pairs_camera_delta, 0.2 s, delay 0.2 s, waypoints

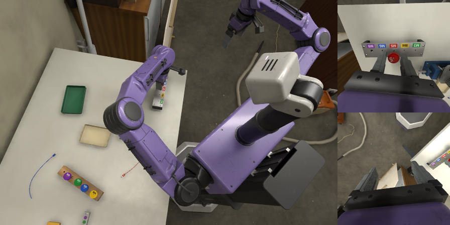R 281 -324 891, -7 38 92, -74 60 -30, 94. L -38 -141 986, -7 38 92, -35 86 -38, 40. Base. Camera 949, 7 -38 -92

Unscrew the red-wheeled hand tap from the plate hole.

R: position x=+0 y=+0 z=+0 | L: position x=+0 y=+0 z=+0 rotation rx=-4.4 ry=+23.0 rz=+56.2 | base forward=+0 left=+0 turn_left=+0.0
